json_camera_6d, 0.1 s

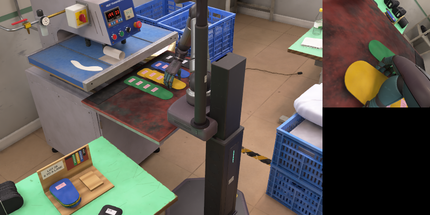R 79 -149 2171, -2 80 60, -59 48 -65, 90, tips 15 -11 124, 21 94 125, 4 95 126, -12 92 121, -28 90 109. Base. Camera 1296, -5 -81 -58
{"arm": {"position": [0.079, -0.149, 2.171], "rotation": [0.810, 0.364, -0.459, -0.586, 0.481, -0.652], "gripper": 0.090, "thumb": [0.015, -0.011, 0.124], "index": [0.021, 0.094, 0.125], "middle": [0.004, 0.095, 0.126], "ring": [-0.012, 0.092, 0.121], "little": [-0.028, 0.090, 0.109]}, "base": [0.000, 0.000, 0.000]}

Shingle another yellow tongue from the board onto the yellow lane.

{"arm": {"position": [0.079, -0.148, 2.171], "rotation": [0.810, 0.364, -0.459, -0.586, 0.481, -0.652], "gripper": 0.075, "thumb": [0.015, -0.009, 0.125], "index": [0.021, 0.091, 0.125], "middle": [0.004, 0.094, 0.125], "ring": [-0.013, 0.092, 0.122], "little": [-0.028, 0.090, 0.109]}, "base": [0.000, 0.000, 0.000]}
